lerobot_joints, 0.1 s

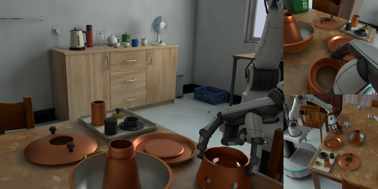R joints -43 18 111 -73 73 138, 581 241 822, 44 11 -89, 26 -97 1, 112, tips 22 1 177, 34 132 178, 8 135 178, -14 57 86, -30 57 78. Torso joints 357. Base. Camera 1149 654 1181, -56 -79 -26, -82 58 1
{"j1.pos": -43.4, "j2.pos": 17.6, "j3.pos": 111.3, "j4.pos": -73.3, "j5.pos": 73.0, "j6.pos": 137.9, "grip.pos": 82, "thumb_x.pos": 22.2, "thumb_y.pos": 1.0, "thumb_z.pos": 177.2, "index_x.pos": 33.8, "index_y.pos": 132.4, "index_z.pos": 178.3, "middle_x.pos": 8.5, "middle_y.pos": 135.2, "middle_z.pos": 177.8, "ring_x.pos": -13.9, "ring_y.pos": 57.2, "ring_z.pos": 86.3, "little_x.pos": -30.0, "little_y.pos": 57.2, "little_z.pos": 77.6, "t1.pos": 357.4, "forward.pos": 0.0, "left.pos": 0.0, "turn_left.pos": 0.0}

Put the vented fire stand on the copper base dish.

{"j1.pos": -43.4, "j2.pos": 17.5, "j3.pos": 111.2, "j4.pos": -73.3, "j5.pos": 73.2, "j6.pos": 137.7, "grip.pos": 71, "thumb_x.pos": 22.8, "thumb_y.pos": 31.4, "thumb_z.pos": 176.9, "index_x.pos": 32.8, "index_y.pos": 118.5, "index_z.pos": 179.3, "middle_x.pos": 8.5, "middle_y.pos": 119.4, "middle_z.pos": 176.9, "ring_x.pos": -13.9, "ring_y.pos": 58.1, "ring_z.pos": 83.3, "little_x.pos": -29.9, "little_y.pos": 58.0, "little_z.pos": 75.3, "t1.pos": 357.4, "forward.pos": 0.1, "left.pos": -0.1, "turn_left.pos": 0.0}
